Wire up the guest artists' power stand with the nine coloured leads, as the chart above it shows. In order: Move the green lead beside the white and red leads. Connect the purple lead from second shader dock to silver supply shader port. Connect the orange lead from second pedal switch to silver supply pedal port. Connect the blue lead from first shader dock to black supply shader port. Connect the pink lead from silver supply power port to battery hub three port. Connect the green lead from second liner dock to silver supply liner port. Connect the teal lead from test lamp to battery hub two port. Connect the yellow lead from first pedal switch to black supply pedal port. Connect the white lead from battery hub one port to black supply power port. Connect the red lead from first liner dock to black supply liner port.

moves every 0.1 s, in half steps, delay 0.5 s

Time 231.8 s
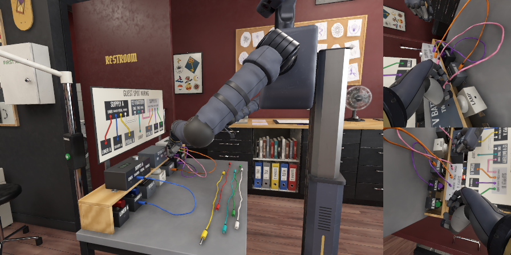C509 R511573567451568555421493439008t517531607i518563608m506543574r490540566l478539560e619508587 L468579505447584514473500404002t517466607i519444608m507455563r490457557l478458551e503527399

L488498503476498507500
L488498503470500509500
L488498503472500509500
L488498501494500502500
L488498499520498495500
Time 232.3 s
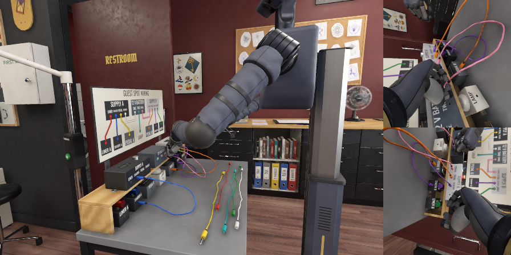C509 R511573567451568555421493439008t517531607i518563608m506543574r490540566l478539560e619508587 L467578505444581514473499404001t517466607i519444608m507455563r490457556l478458551e504528399

L488498497532498493500
L488498497530500493500
L488500499508500500500
L488500500482500509500
L488500502468500511500
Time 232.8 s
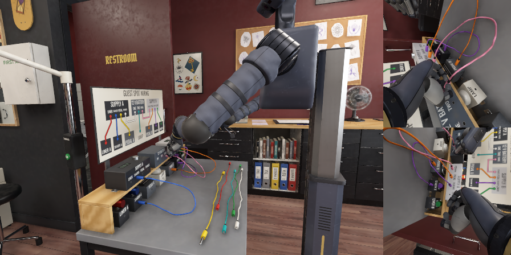C509 R511573567451568555421493439008t517531607i518563608m506543574r490540566l478539560e619508587 L467578505440580503473483405001t518466607i519444608m507455563r490457556l478458551e502527403

R498502502 L486500503470500511500
L486500501494498506500t502474480i505522483
L486498499520498499500
L486498497532500495500
L484498497532500495500
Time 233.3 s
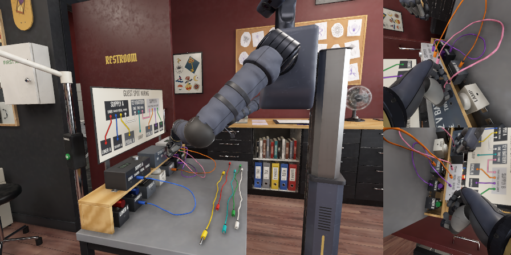C509 R511573567451568555421493439008t517531607i518563608m506543574r490540566l478539560e619508587 L467578505441580508473489404002t518466608i519444608m507455563r490457556l478458551e503527403

L484498499508500504500
L486500501482500511500
L488500502471500515500
L488500503469500515500
L488498501480500509500
